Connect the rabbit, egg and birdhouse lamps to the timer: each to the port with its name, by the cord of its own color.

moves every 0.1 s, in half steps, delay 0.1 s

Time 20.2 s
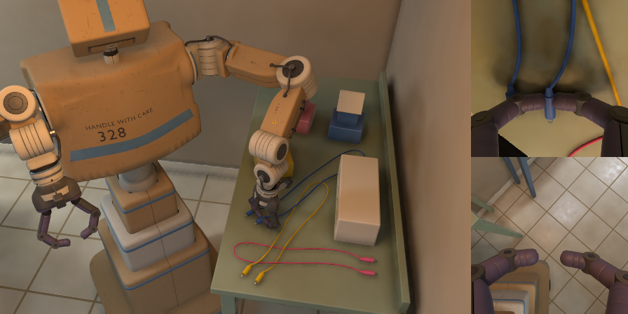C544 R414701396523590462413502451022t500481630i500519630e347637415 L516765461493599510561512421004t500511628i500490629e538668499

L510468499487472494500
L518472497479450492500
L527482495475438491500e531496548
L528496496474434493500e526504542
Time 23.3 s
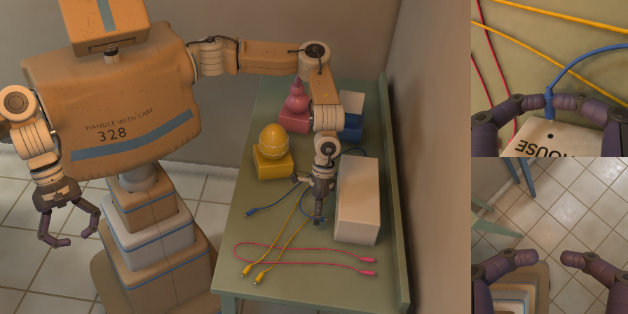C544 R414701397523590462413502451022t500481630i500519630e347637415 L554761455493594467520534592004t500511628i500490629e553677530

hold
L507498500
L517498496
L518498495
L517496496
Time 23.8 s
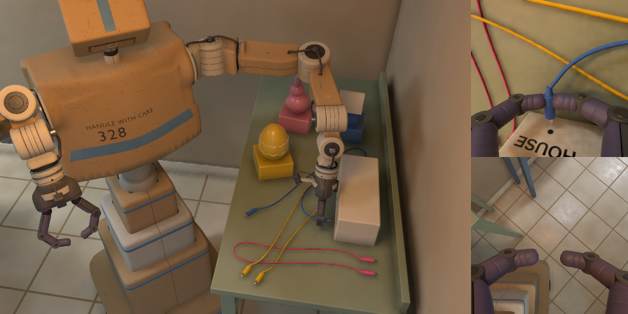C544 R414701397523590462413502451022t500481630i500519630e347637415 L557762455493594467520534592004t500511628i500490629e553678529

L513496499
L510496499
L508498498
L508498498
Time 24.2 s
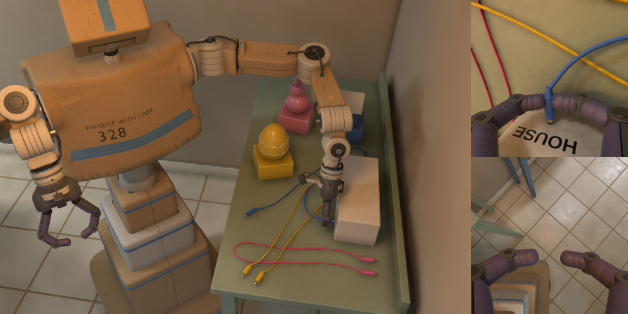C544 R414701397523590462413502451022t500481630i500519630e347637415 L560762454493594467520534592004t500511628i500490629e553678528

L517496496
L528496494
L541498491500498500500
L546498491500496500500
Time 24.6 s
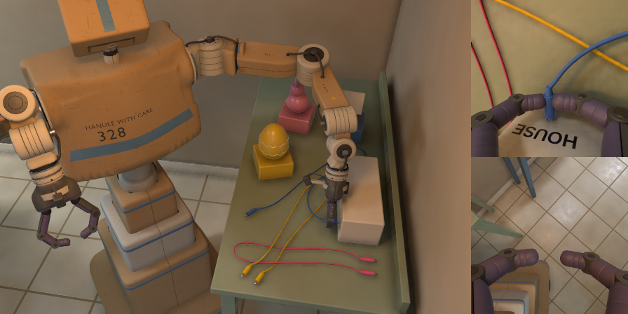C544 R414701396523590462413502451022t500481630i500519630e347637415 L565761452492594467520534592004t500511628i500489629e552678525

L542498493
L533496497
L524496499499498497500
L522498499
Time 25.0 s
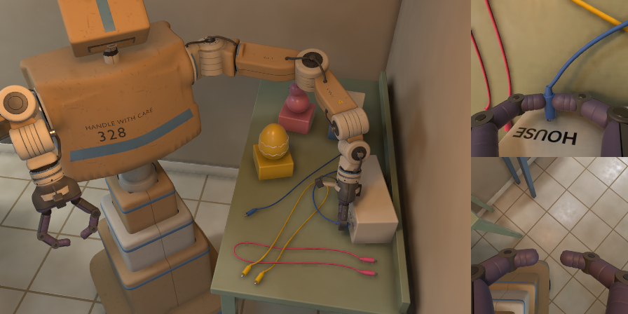C544 R414701397523590462413502451022t500481630i500519630e347637415 L570761451493594467519534592004t500511628i500489630e551678521

Li500529476
hold
hold
L512496500
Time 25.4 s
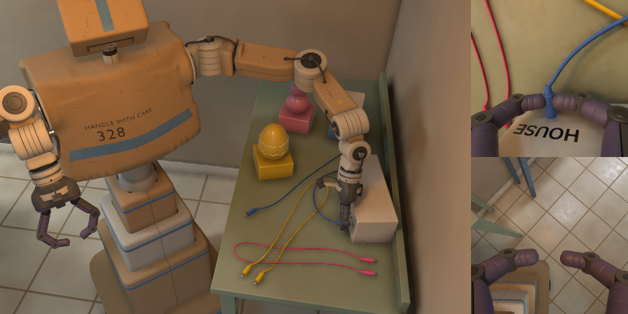C544 R414702396523590462413502451022t500481630i500519630e347637415 L571762451494594467518534592005t500511628i500489630e551678520

hold
L514498500
L515498498
L517496499
L517494499
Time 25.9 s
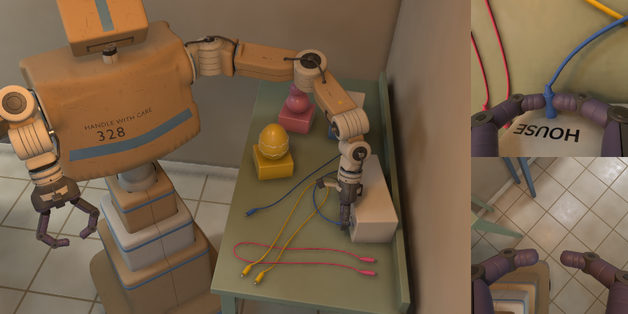C544 R414701396523590462413502451022t500481630i500519630e347637415 L572762451494594467518534592005t500511628i500489630e551678520

hold
L517496499
hold
hold
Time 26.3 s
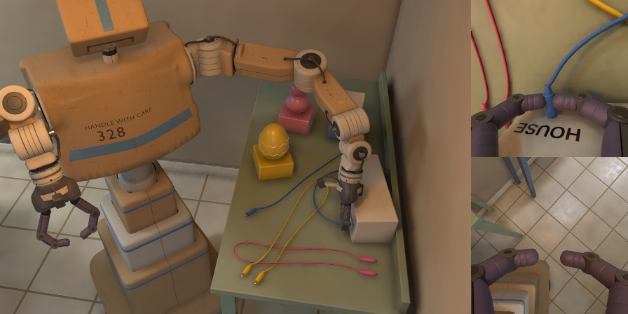C544 R414701397523590462413502451022t500481630i500519630e347637415 L572762451494594467517534592005t500511628i500489630e551678520

hold
hold
hold
hold
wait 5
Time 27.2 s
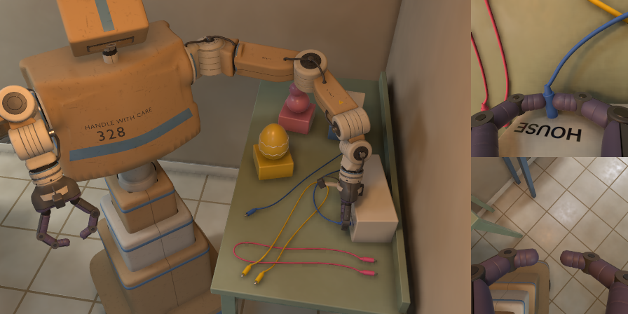C544 R414701396523590462413502451022t500481630i500519630e347637415 L572762451494594467518534592005t500511628i500489630e551678519

hold
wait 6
L508498498
L504498500
L499496502
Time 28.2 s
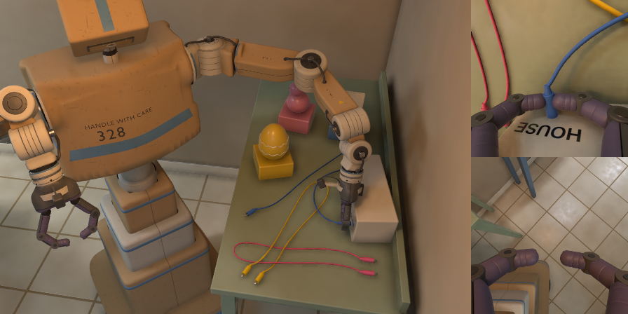C544 R414702396523590462413502451022t500481630i500519630e347637415 L572762451494594466518534592005t500511628i500489630e551678520

L494496501
L492496502
L490496501
hold
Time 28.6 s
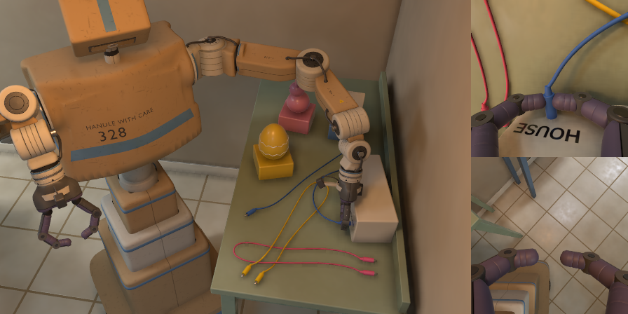C544 R415701397523590462413502451022t500481630i500519630e347637415 L572762451494594466517534592004t500511628i500490630e551678522

hold
L493496500
hold
Lt500486490i500523483
Lt500495497i500509495
Lt500501500i500499500
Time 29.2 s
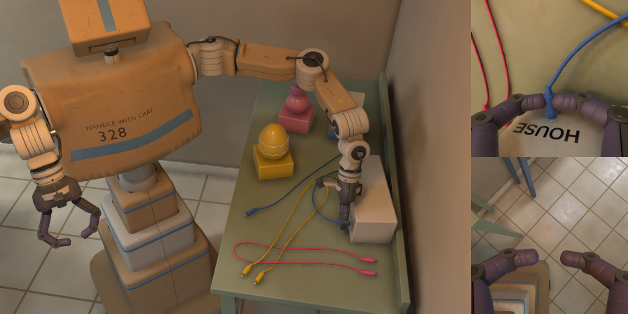C544 R414701397523590462413502451022t500481630i500519630e347637415 L571762451494594466518534592005t500511628i500489630e551678522

Lt500503500i500497500
Lt500505500i500496500
Lt500508501i500492500
Lt500507501
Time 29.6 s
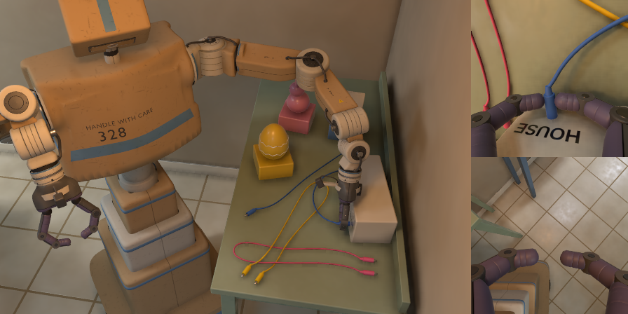C544 R414701397523590462413502451022t500481630i500519630e347637415 L571762451494594466518534592013t500515629i500486630e551678522

Lt500503501i500496500
hold
hold
hold
L499486506
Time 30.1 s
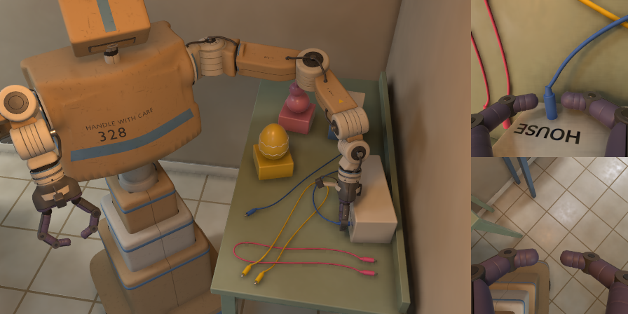C544 R414701397523590462413502451022t500481630i500519630e347637415 L571762451494594466518534592023t500520630i500481630e551678522

L498474511
L491464514499504497500
L483462513500512493500e507474516
L469470511501532479500e502470515
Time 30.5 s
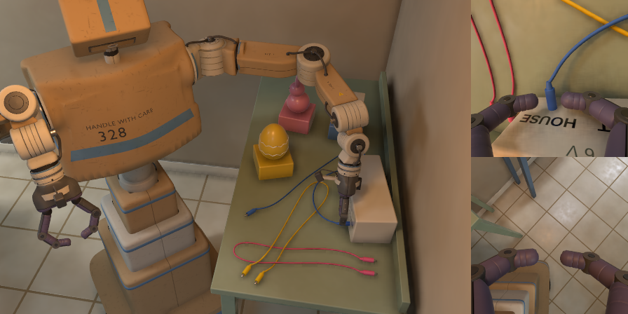C544 R414701397523590462413502451022t500481630i500519630e347637415 L570755453495594466523534591023t500520630i500481630e552674526

L459480505501550468500
L455494500503560462500
L453506496505560463500
L447512498508562465500
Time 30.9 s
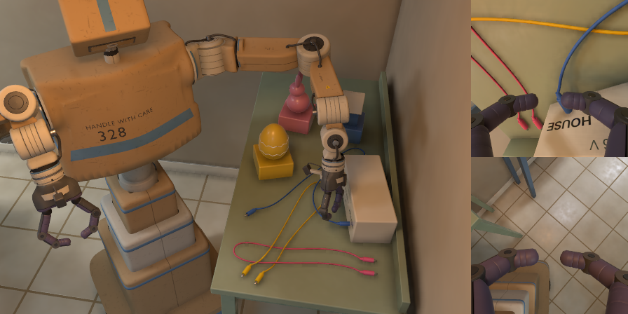C544 R414701397523590462413502451022t500481630i500519630e347637415 L561754453507594468565520573023t500520630i500481630e552670527

L442516499510564469500
L437516503511562474500
L429516508514562478500
L423510513516562482500e486484463
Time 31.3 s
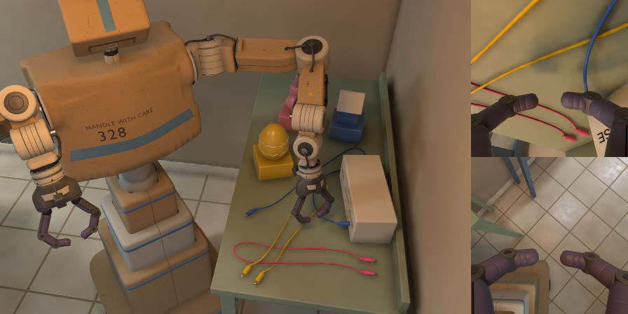C544 R414701397523590462413502451022t500481630i500519630e347637415 L548758454512595471594499535023t500520630i500481630e551670522

L419506520517562487500
L420496523517560492500
L422488527519560493500
L428480528519560496500
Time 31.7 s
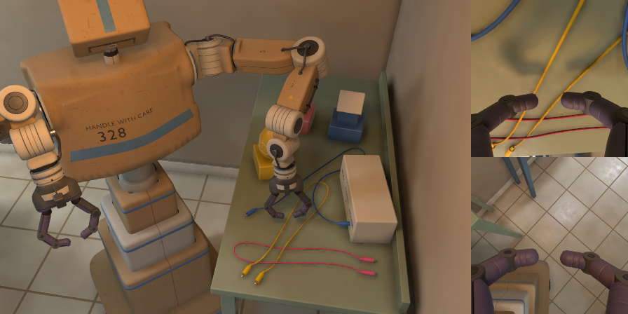C544 R414701397523590462413502451022t500481630i500519630e347637415 L531758458509597479599489488023t500520630i500481630e547665515

L431472530520562498500
L439466530520562498500
L442464532521564501500e477464476
L448474531519564503500e477470476
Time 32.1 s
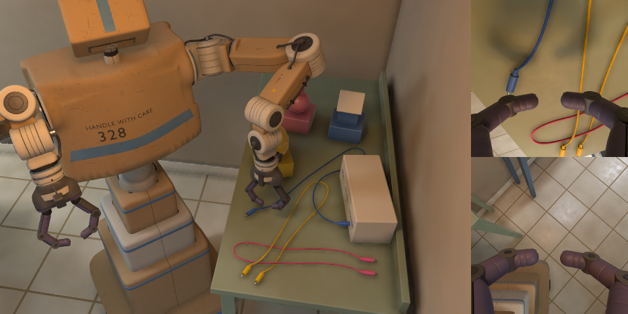C544 R414701396523590462413502451022t500481630i500519630e347637415 L517752465503600491582492443023t500520630i500481630e543659510

L453488530518558502500
L471508520512538503500
L486520510506518501500
L497516505502506501500
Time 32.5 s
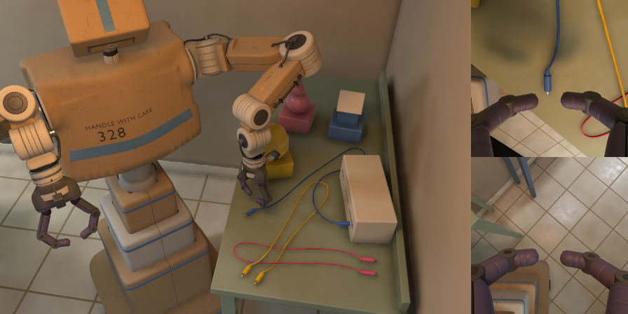C544 R414702396523590462413502451022t500481630i500519630e347637415 L510753469500600500561500421023t500520630i500481630e540658506

hold
hold
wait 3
L501498503
hold
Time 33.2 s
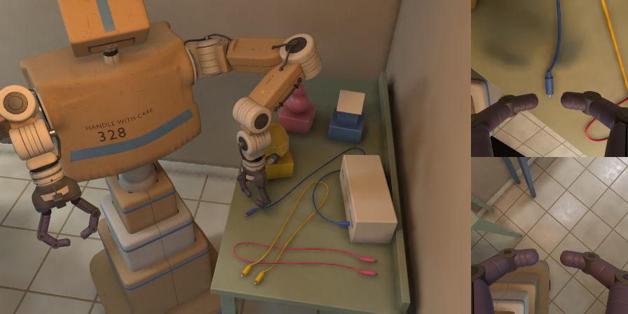C544 R414701396523590462413502451022t500481630i500519630e347637415 L510754470500600500560500420023t500520630i500481630e541658506

hold
hold
L497516501500498500500
L496534500
L496542500
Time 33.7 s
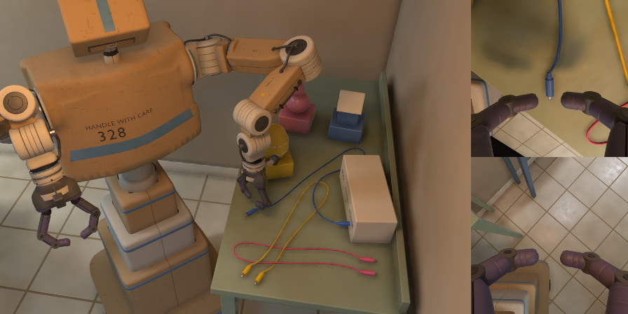C544 R414701396523590462413502451022t500481630i500519630e347637415 L510758469500600500561500421023t500520630i500481630e541661504

L497540501
L499534502
L499526502
L499520502500498500500
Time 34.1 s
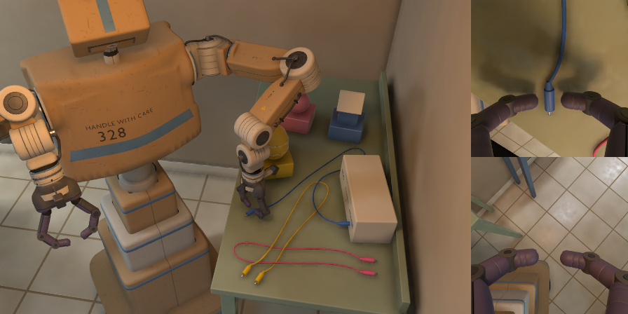C544 R414701396523590462413502451022t500481630i500519630e347637415 L509766469500600500561500421023t500520630i500481630e541667502

L499514502
L498508503
L498504503i500500501
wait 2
Lt500494498i500510496
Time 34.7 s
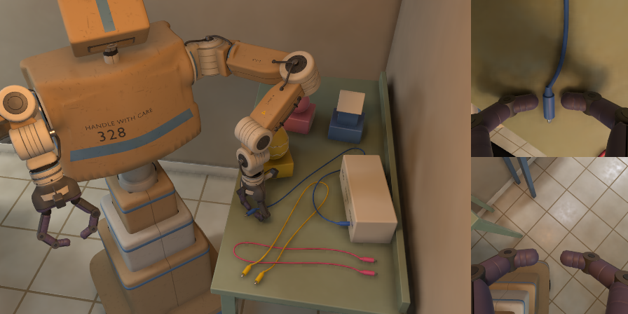C544 R414701396523590462413502451022t500481630i500519630e347637415 L510768469500600500562500421022t500520629i500481629e541668501

Lt500486494i500521489
Lt500480488i500529480
Lt500483490i500523484
Lt500483491i500523485
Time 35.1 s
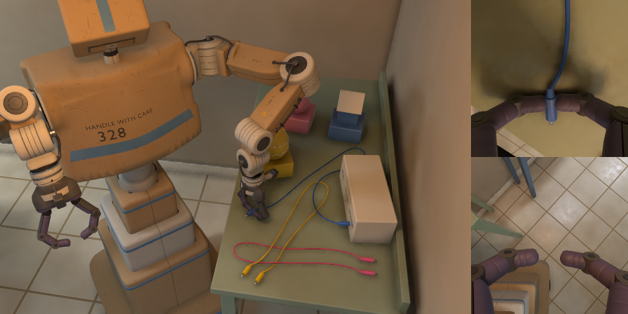C544 R414701396523590462413502451022t500481630i500519630e347637415 L509769469500600500562500421005t500512625i500490626e540669501

Li500524484
Lt500484491i500525483
Lt500484490i500526481
hold
L499494502
L499486502
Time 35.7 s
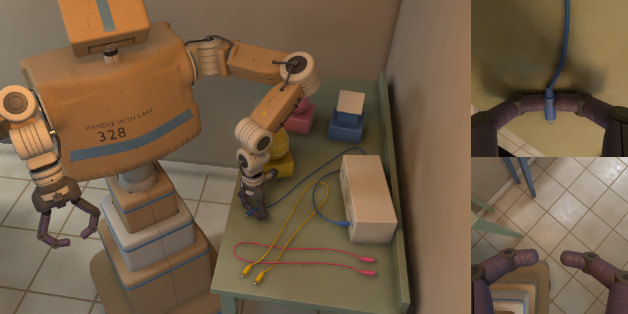C544 R414701396523590462413502451022t500481630i500519630e347637415 L509768469500600500562500421005t500511627i500490627e541668501

L501476503
L502472504497498501500
L511460509492494502500e515472533
L523442517485486505500e527466562
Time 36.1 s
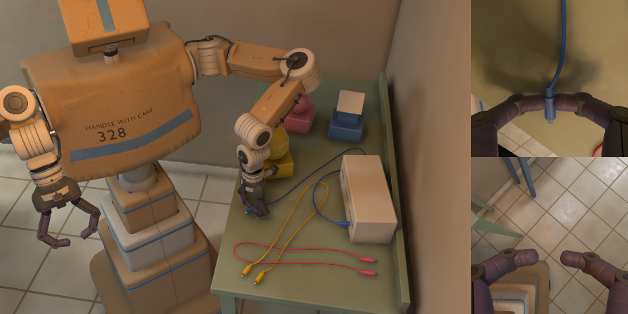C544 R414701396523590462413502451022t500481630i500519630e347637415 L510764469499600499563499422005t500511627i500490628e542664505

L538430526480474509500e546470604
L552424537473466514500e549486644
L560424544471460517500e544506674
L561428550473458521500e523526677
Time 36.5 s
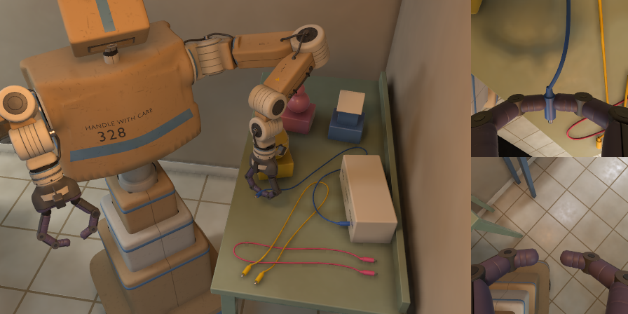C544 R414701397523590462413502451022t500481630i500519630e347637415 L519748475494598480577492437005t500511627i500490628e552661536

L561434553475456525500e504548675
L558440555480454525500e485560651
L557444559483452527500
L556448566488452530500
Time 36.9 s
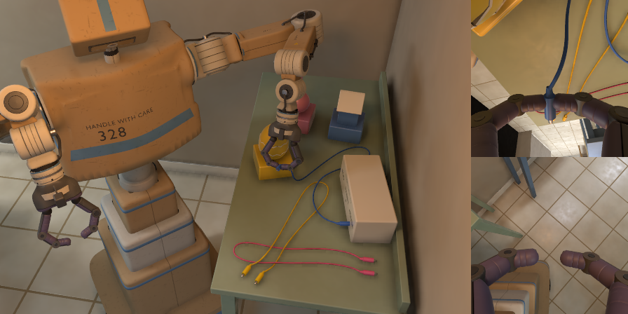C544 R414701397523590462413502451022t500481630i500519630e347637415 L532734486487591459595499468005t500511627i500490628e549674570

L551456565494456529500
L538466557498464525500e476530546
L532472551502468523500e477500540
Re504500500 L531474555505466522500e474480541
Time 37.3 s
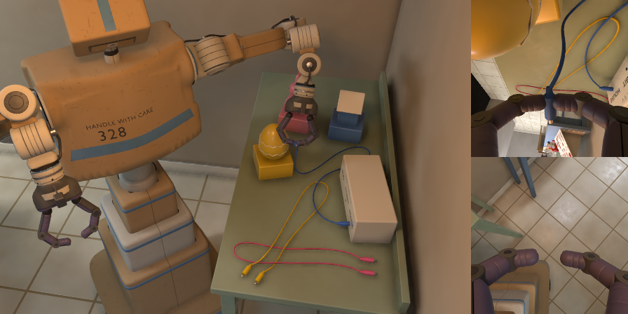C544 R414701397523590462413502451022t500481630i500519630e347637415 L542726499483585450598518497005t500511627i500490628e542683584

L537474568507462526500e467468545
L542474580508458529500e463460548
L542478588511456528500e462452542
L541484592511456528500i500526479e462450535
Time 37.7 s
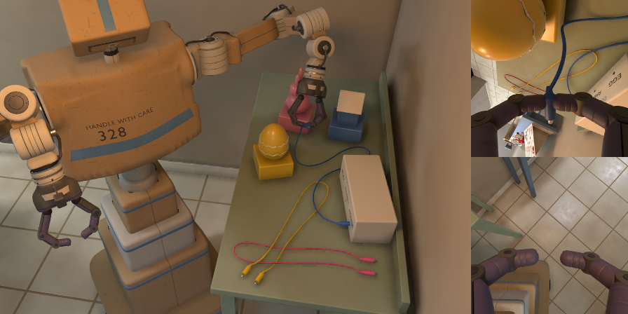C544 R414701397523590462413502451022t500481630i500519630e347637415 L551721515481583448589537527005t500511627i500490628e534675594

L541492597511456528500e461442528
L540500598511458528500e464436520
L541508601508460524500e471436508
L539514600508464521500e482442496
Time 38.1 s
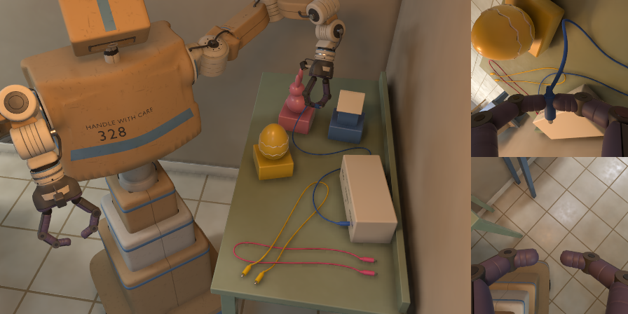C544 R414701397523590462413502451022t500481630i500519630e347637415 L560720536480583448566551555005t500511627i500490628e526661599

L538522604506466520500e492448486
L536532601503468518500e510464476
L535542598501470517500
L533556591501472517500
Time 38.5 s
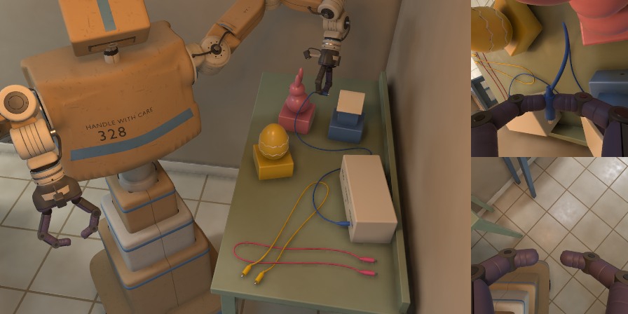C544 R414701397523590462413502451022t500481630i500519630e347637415 L569726558480581445541558571005t500511627i500490628e528654594

L524570567499478513500
L514574542499484509500
L505556515
L498534499502498501500
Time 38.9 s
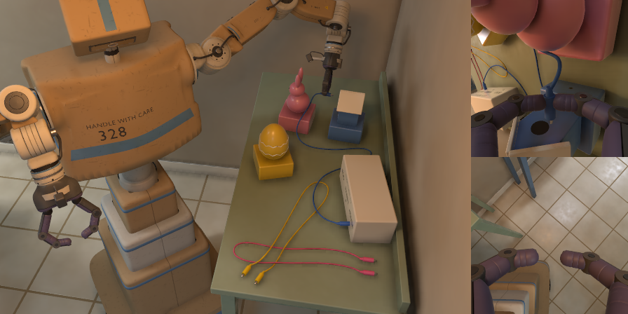C544 R415701397523590462413502451022t500481630i500519630e347637415 L574741571481578441524562575005t500511627i500490628e535664591

L496514495
hold
L496498500
L497498501
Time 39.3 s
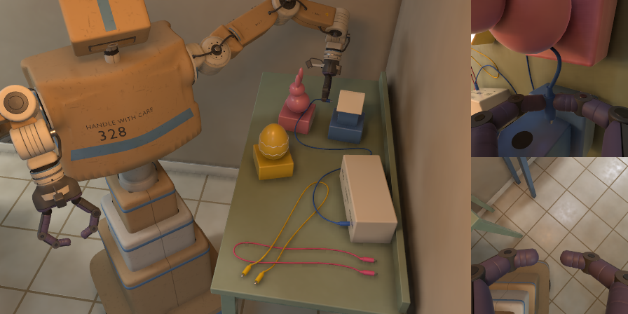C544 R414701397523590462413502451022t500481630i500519630e347637415 L574744570481579441524562575005t500511627i500490628e535665591

L497496498
L492488490501500498500
L487496483
L487540480
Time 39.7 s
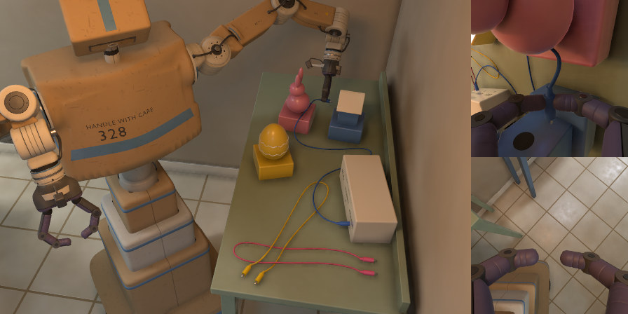C544 R414701397523590462413502451022t500481630i500519630e347637415 L574743569482579442524561575005t500511627i500490628e533665593

L489578479499500502500
L493578481
L492556486
L494534491t500484491i500526478
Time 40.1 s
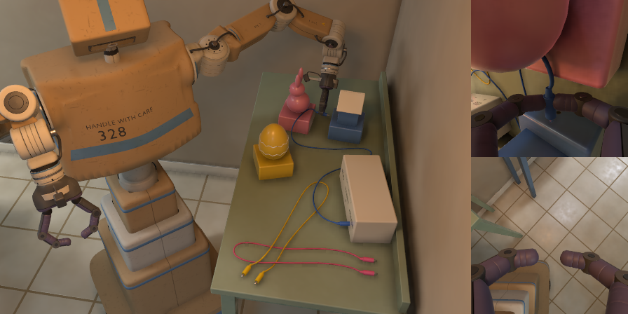C544 R415701397523590462413502451022t500481630i500519630e347637415 L572758565481579441524562575005t500511627i500490628e534674594

L494518494
hold
hold
hold
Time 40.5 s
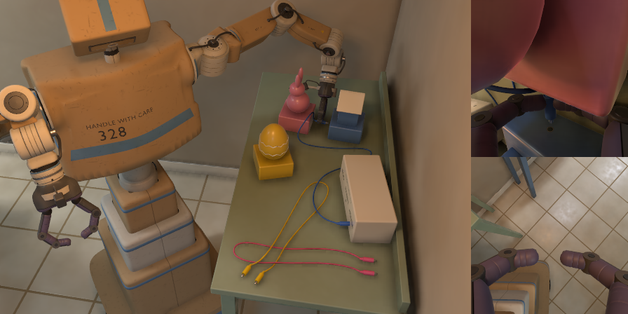C544 R414701397523590462413502451022t500481630i500519630e347637415 L571762563481579441524562575005t500511628i500490628e534676594

hold
hold
L496496502
hold
hold
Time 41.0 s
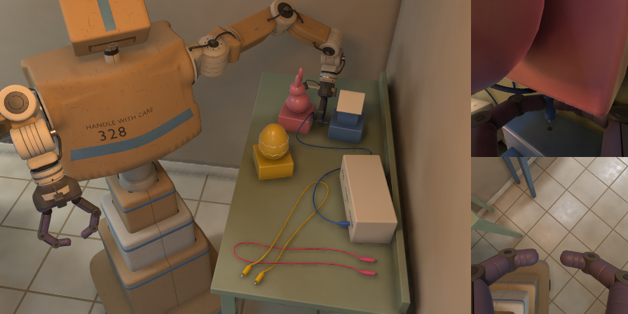C544 R414701397523590462413502451022t500481630i500519630e347637415 L571762564481579441524561575005t500511628i500490628e534676594

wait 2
L499496497
L503494495
L508494495
L508496498
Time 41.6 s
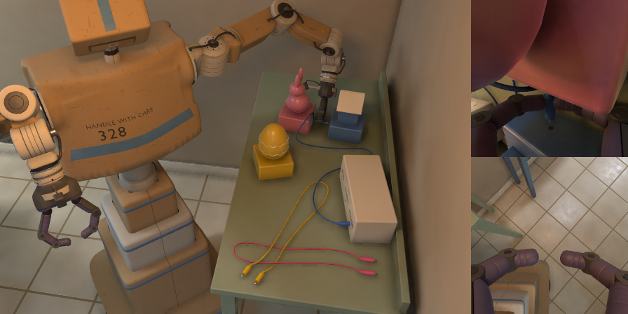C544 R414701397523590462413502451022t500481630i500519630e347637415 L572762563481579441524561575005t500511628i500490628e535676593

L507498497
L507496497
L514496492500498500500
L523498486500496500500
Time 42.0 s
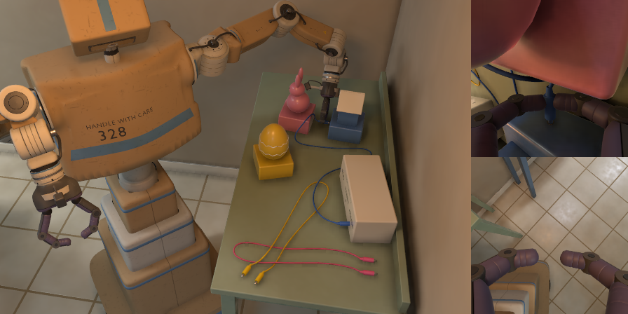C544 R414701397523590462413502451022t500481630i500519630e347637415 L574762563481579442523561575005t500511628i500490628e537676591

L532498482498494499500
L538496481499494497500
L541496481501494498500
L539496479500494500500
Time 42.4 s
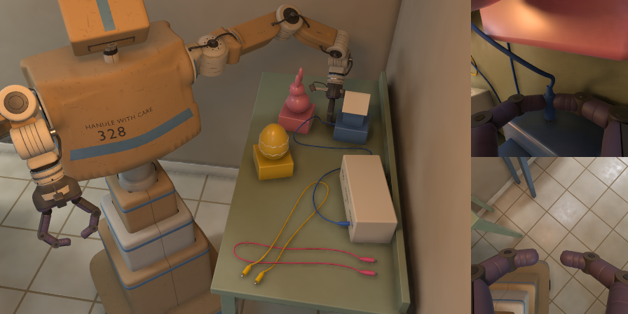C544 R414701397523590462413502451022t500481630i500519630e347637415 L580762559484579441520561576005t500511628i500490628e540678586

L539496479498492499500
L541496481498492499500
L533496485
L526498488501496498500
